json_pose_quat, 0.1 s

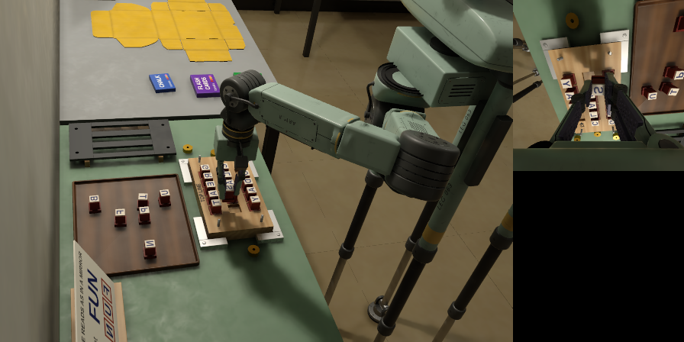R 593 13 105, 1 1 -100, 99 -12 1, 20. Base. Camera 881 838 879, -30 -71 -63, -95 28 14
{"arm": {"position": [0.593, 0.013, 0.105], "rotation": [0.001, 0.748, 0.663, 0.005], "gripper": 0.020}, "base": [0.000, 0.000, 0.000]}

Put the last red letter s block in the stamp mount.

{"arm": {"position": [0.574, 0.010, 0.088], "rotation": [0.001, 0.716, 0.698, 0.003], "gripper": 0.012}}
